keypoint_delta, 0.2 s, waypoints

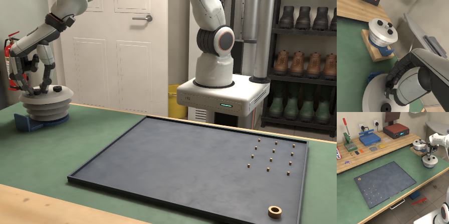R -402 320 1019, 0 100 0, -96 0 -29, 18, tips 21 42 177, 34 81 178, 9 81 178, -14 57 94, -30 56 85. Base. Camera 1263, 0 36 93, 100 0 0

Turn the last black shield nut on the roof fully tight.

R500500500485500495518500505t503528492i497486495m499486494r500501490l501502492 B500500500
